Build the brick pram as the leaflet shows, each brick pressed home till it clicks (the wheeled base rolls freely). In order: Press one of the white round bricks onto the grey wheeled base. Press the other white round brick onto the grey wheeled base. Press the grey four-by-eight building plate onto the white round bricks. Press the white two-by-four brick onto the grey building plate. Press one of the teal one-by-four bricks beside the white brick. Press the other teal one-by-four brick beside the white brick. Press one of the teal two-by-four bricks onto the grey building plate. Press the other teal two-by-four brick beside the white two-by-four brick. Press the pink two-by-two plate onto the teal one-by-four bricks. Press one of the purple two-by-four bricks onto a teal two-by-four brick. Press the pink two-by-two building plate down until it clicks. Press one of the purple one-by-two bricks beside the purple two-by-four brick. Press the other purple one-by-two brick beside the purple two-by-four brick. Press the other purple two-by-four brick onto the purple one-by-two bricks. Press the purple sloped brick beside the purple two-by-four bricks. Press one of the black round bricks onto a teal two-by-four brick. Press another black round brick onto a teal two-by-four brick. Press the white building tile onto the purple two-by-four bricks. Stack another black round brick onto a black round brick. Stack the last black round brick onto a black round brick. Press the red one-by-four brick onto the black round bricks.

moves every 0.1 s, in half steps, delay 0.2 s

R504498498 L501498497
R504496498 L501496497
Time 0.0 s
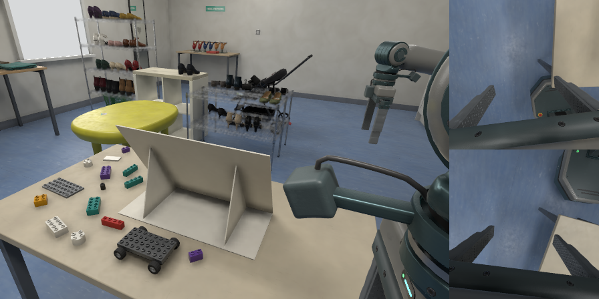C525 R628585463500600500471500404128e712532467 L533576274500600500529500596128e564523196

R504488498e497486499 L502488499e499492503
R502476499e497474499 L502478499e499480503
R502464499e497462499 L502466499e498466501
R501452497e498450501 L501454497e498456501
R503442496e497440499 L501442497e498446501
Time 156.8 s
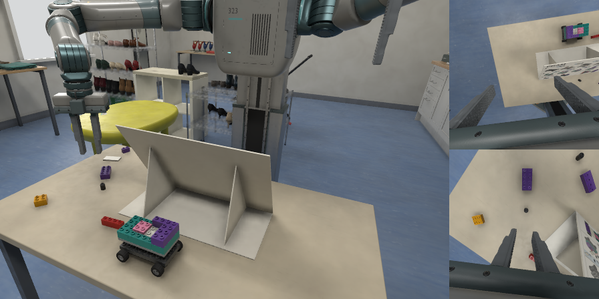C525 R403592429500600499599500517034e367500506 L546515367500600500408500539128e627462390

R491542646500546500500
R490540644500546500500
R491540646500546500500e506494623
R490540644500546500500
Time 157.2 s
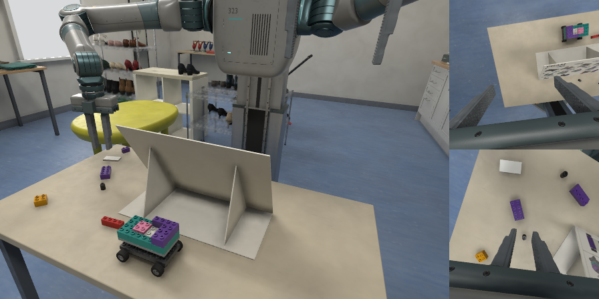C525 R401599452500600500600500491034e365502526 L546515367500600500408500539128e627462390

R490540644502544499500
R490540644502544499500
R491540646502544499500
R491540646500546500500
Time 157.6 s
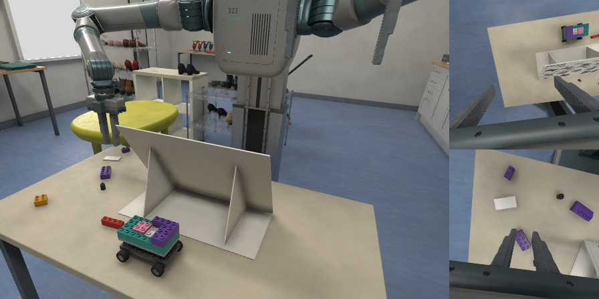C525 R399607478500600499593500464034e366501547 L546515367500600500408500539128e627462390

R491542641500544500500
R493552618500538500500
R496560589500528500500
R498550553
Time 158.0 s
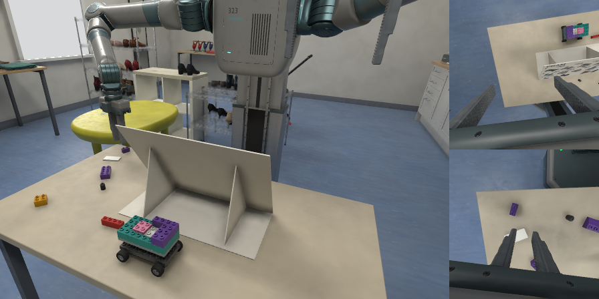C525 R397613500500600500581500442034e371498565 L546515367500600500408500539128e627462390

R500530527500508500500
hold
hold
R501498502
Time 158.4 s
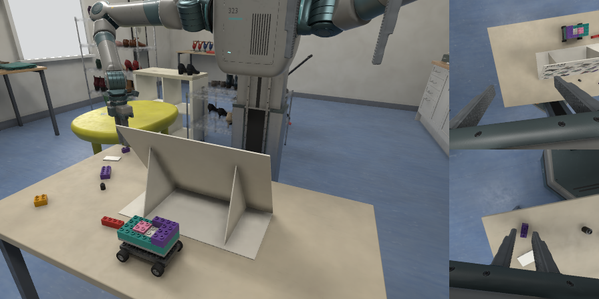C525 R396622512500600500574500432034e372497570 L546515367500600500408500539128e626462389

hold
hold
hold
R503498496
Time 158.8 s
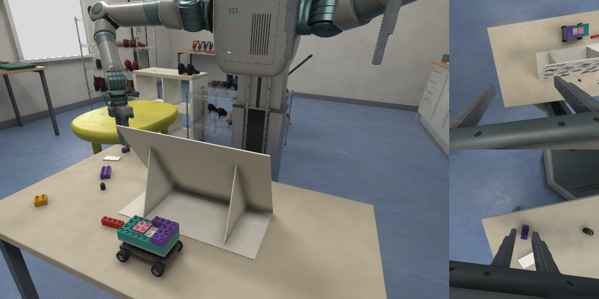C525 R396622512500600500573500432034e372497570 L546515367500600500408500539128e627462389

hold
hold
hold
hold
R503524501
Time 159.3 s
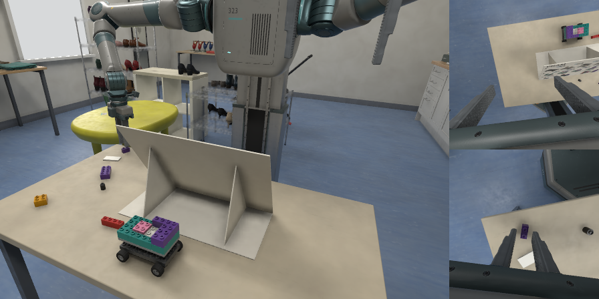C525 R396622511500600500573500432034e372497569 L546515367500600500408500539128e627462389

R503546501
R503548501
R503532501
R501514502
hold
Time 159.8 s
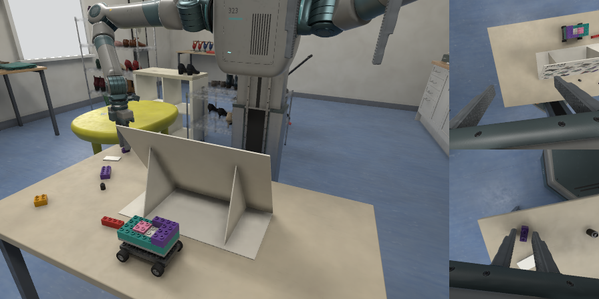C525 R396626511500600500573500432034e371499566 L546515368500600500408500539128e627462389

hold
hold
R503498501500500500466
hold
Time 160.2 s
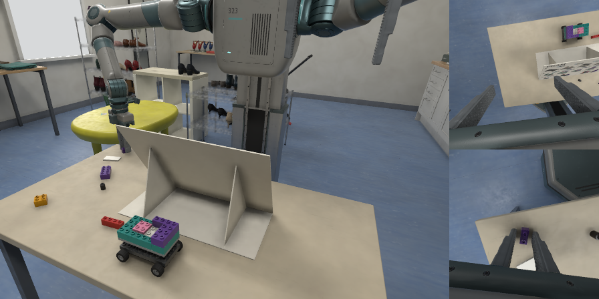C525 R396629511500600500573500432034e371500564 L546515367500600500408500539128e627462389

hold
hold
hold
hold
hold
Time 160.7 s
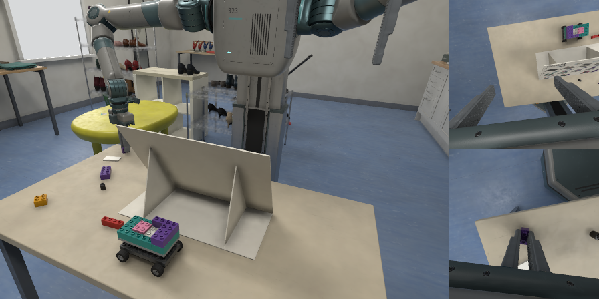C525 R397629511500600500573500432015e371500564 L546515367500600500408500539128e627462389

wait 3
R502458486501496502500
R501420466501490502500
R499402431500478500500
R496410403500468500500
R495426379500460500500
R496436368500458500500e473516411
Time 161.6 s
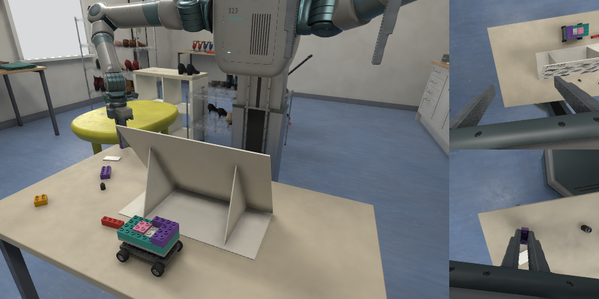C525 R396620507500600500576500435015e371498567 L545515367500600500408500539128e626462389

R494442364500458500500
R494442364500456500500
R494442364500456500500
R496442363500456500500
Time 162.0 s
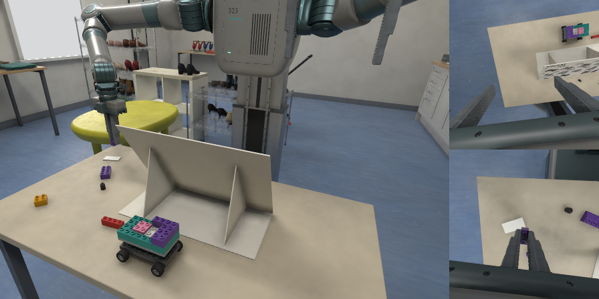C525 R396610487500600500588500453015e368500556 L545515367500600500408500539128e626462389

R496442363498458501500
R494444364498458501500
R494442364498458501500e497486378
R494442364498456501500
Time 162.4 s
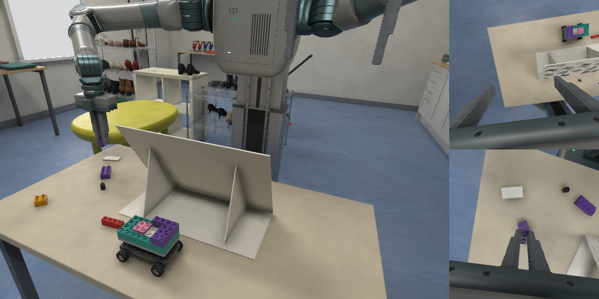C525 R394601466500600500597500476015e365501538 L546515367500600500408500539128e627462390

R497444362498456501500
R502446362498456501500
R518454363501454502500
R537464365501452502500
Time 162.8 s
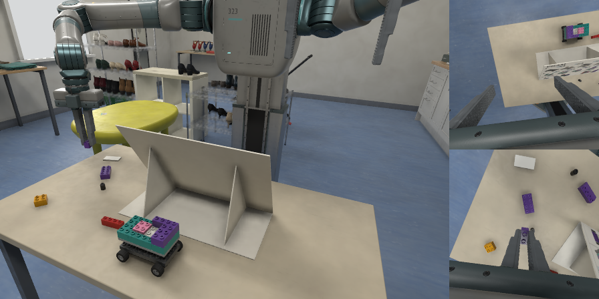C525 R393592444500600500600500500015e365499520 L546515367500600500408500539128e627462390

R558478372498452501500
R576488376498452501500e542500366
R591498387498454501500e551506366
R600504391498454501500e558506367
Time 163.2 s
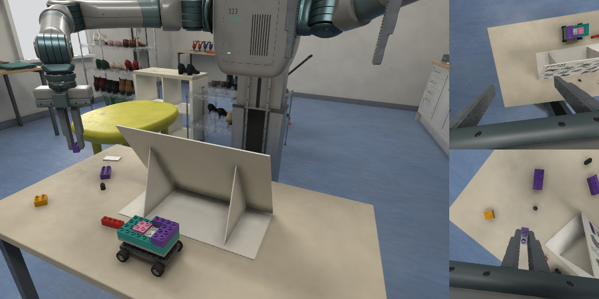C525 R396587425500600501598500522015e369497499 L546515367500600500408500539128e627462390

R606512399498454501500e563512376
R609516402498456501500e569516380
R611518405499456498500e575518383
R614518406499456498500
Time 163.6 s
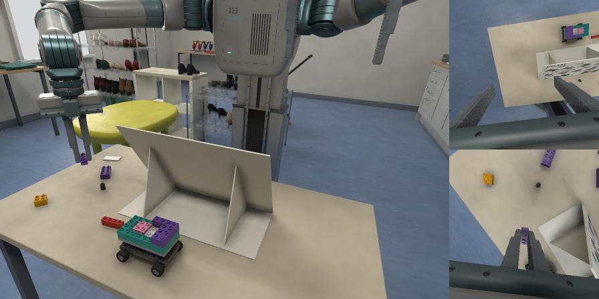C525 R410586406500600500589500546015e377498479 L546515367500600500408500539128e627462390

R612518407499456498500
R614518406498456501500
R612518407498458501500
R612518407498458501500e611522401
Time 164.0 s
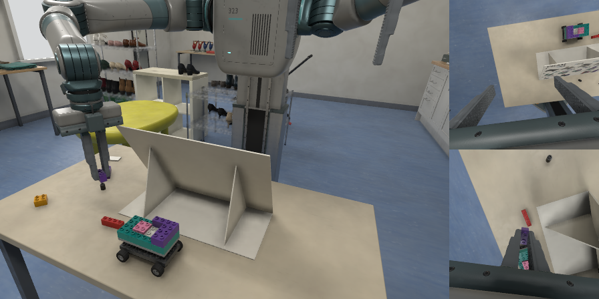C525 R427590391500600501575499566015e389501461 L546515367500600500408500539128e627462390

R612518407498458501500e618522406
R609520409497458499500e625522410
R592534424497464499500
R569548442497472499500
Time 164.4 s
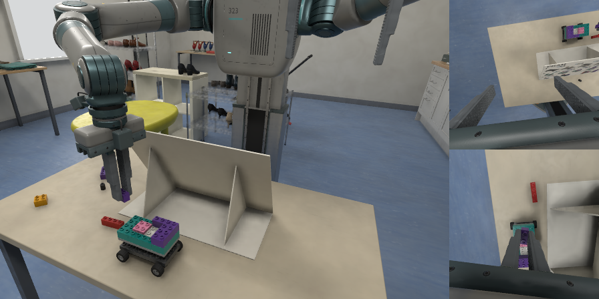C525 R445593376500600501557499582015e406504445 L546515367500600500408500539128e627462390

R540548468
R518536486
R503518496
hold
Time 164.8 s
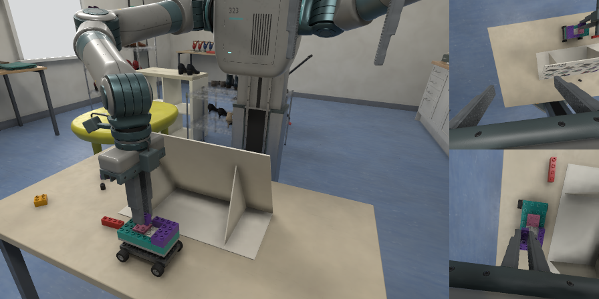C525 R461600363500600501540499592015e422509436 L546515367500600500408500539128e627462390

hold
hold
hold
hold
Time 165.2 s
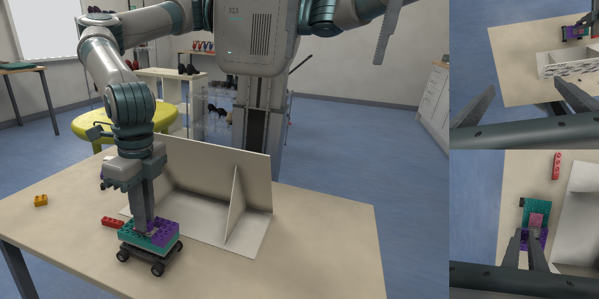C525 R461602362500600500539500592015e423511435 L546515367500600500408500539128e627462390

R497498504
R496498506
hold
hold
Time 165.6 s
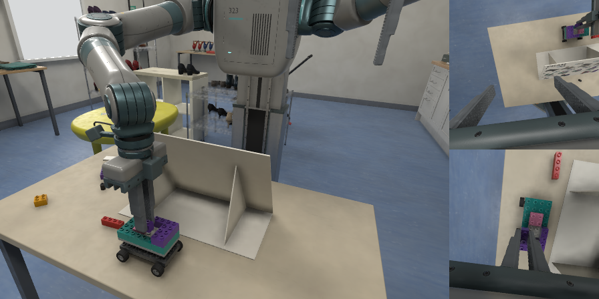C525 R461602362500600500539500592015e423511435 L546515367500600500408500539128e627462390

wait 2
R499512503500498500500
R498526501
R501534502
R503530501
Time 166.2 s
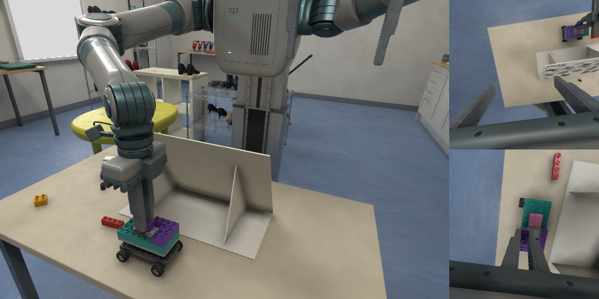C525 R461603362500600500539500592015e423511436 L546515367500600500408500539128e627462390

R503522501
R499512503500500500500
R499506503
R499504503
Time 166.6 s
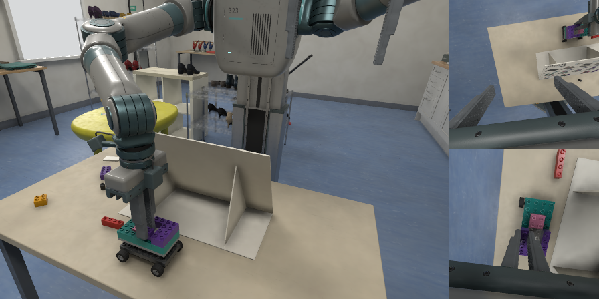C525 R461608362500600500538500592015e425515435 L546515367500600500408500539128e627462390

R499506503
R499508503
R499510503
R499512503
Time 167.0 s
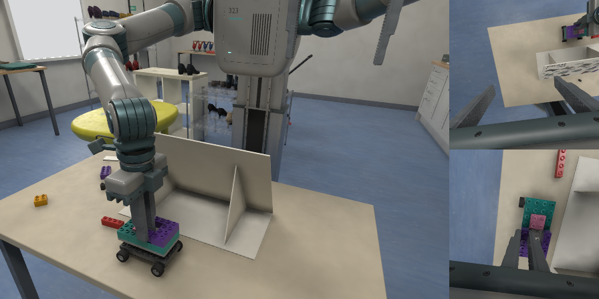C525 R461609362500600500538500592015e425516435 L546515367500600500408500539128e627462390

hold
hold
hold
hold
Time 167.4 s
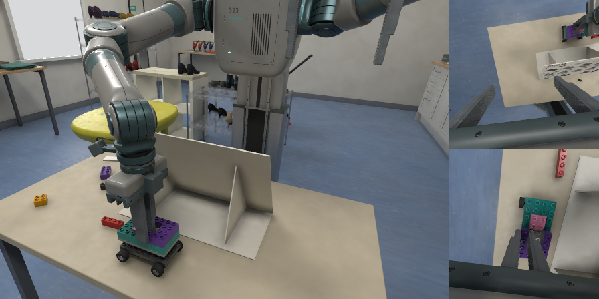C525 R461610362500600500538500592015e426516435 L546515367500600500408500539128e627462390

R497502504
R499498503500500500511
hold
hold
hold
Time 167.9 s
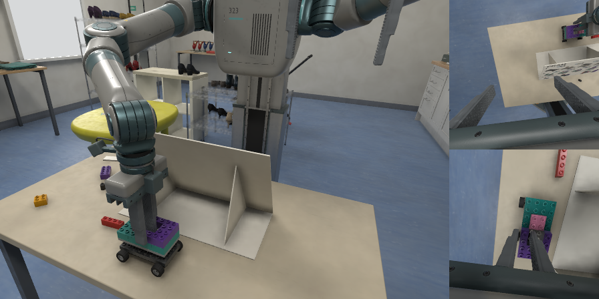C525 R461610362500600500538500592026e426516435 L546515367500600500408500539128e627462390

R500492504
R499478503
R496458504
R479430511500498500500e471456506
